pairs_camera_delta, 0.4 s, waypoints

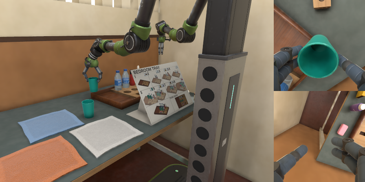R 224 -352 1626, 1 95 30, -29 29 -91, 43, tips 0 -30 145, 12 30 147, -12 29 147. L -294 -76 1197, 1 95 31, -100 -2 9, 56, tips 0 37 145, 12 -37 146, -12 -36 146. Base. Camera 448, 0 -95 -31

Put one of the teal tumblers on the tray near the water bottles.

R: position x=+0 y=+0 z=+0 grip=-1 thumb thumb_x=+0 thumb_y=+0 thumb_z=+0 index index_x=+0 index_y=+1 index_z=+0 middle middle_x=+0 middle_y=+0 middle_z=+0 | L: position x=+155 y=-21 z=+71 rotation rx=+0.1 ry=-2.2 rz=-0.1 grip=-15 thumb thumb_x=+0 thumb_y=-8 thumb_z=-1 index index_x=+0 index_y=+7 index_z=-1 middle middle_x=+0 middle_y=+6 middle_z=-1
